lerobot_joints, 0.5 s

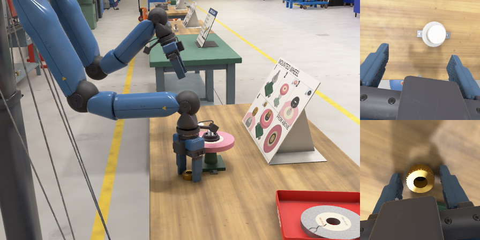R joints 15 17 77 0 -95 130, 526 -337 15, 0 0 -100, -57 82 0, 60. L joints -15 16 117 0 -111 9, 540 92 230, 36 -10 -93, -12 -99 6, 94. Torso joints 802. Base. Camera 444 -1521 597, 5 94 -33, 100 -6 -3
{"right_j1.pos": 15.2, "right_j2.pos": 17.4, "right_j3.pos": 77.0, "right_j4.pos": 0.0, "right_j5.pos": -94.6, "right_j6.pos": 130.0, "right_grip.pos": 64, "left_j1.pos": -15.1, "left_j2.pos": 15.8, "left_j3.pos": 117.2, "left_j4.pos": -0.1, "left_j5.pos": -111.0, "left_j6.pos": 8.9, "left_grip.pos": 100, "t1.pos": 801.9, "forward.pos": 0.0, "left.pos": 0.0, "turn_left.pos": 0.0}

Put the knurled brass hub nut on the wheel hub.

{"right_j1.pos": 15.2, "right_j2.pos": 17.5, "right_j3.pos": 76.9, "right_j4.pos": 0.0, "right_j5.pos": -94.7, "right_j6.pos": 130.0, "right_grip.pos": 0, "left_j1.pos": -15.1, "left_j2.pos": 15.8, "left_j3.pos": 117.3, "left_j4.pos": -0.1, "left_j5.pos": -111.0, "left_j6.pos": 8.9, "left_grip.pos": 100, "t1.pos": 801.9, "forward.pos": 0.0, "left.pos": 0.1, "turn_left.pos": 0.0}
